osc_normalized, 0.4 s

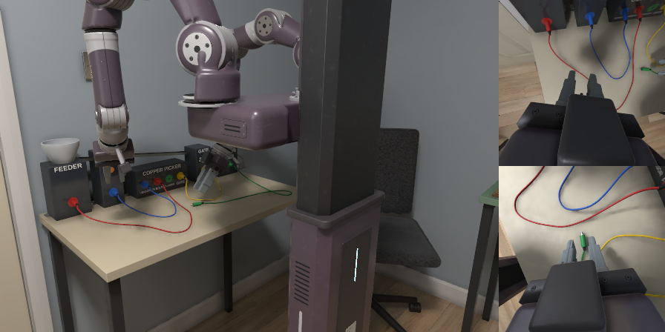R 382 -17 62, 13 55 -82, 97 -24 0, 27. L 391 267 160, 54 -20 -82, -34 -94 0, 26. Base. Camera -561 684 455, 69 -68 -26, -70 -71 0

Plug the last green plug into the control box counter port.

[0.000, 0.000, 0.000, 0.000, 0.000, 0.000, 0.44, 0.015, 0.044, 0.020, -0.003, 0.002, 0.009, 0.46, 0.000, 0.000, 0.000]
